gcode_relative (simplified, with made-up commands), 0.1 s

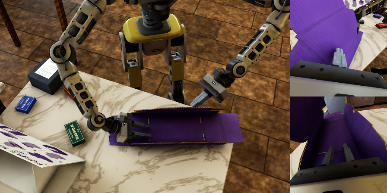R 490 -159 16, 17 90 -40, 98 -18 0, 30. L 475 28 125, 30 -83 -46, -95 -22 -23, 0. Base. Camera 1032 -309 987, -59 15 -80, 23 97 2

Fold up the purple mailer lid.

T2 G91 G1 X8.0 Y-6.4 Z-8.6 A4.1 B-0.1 C-0.9 S0.3
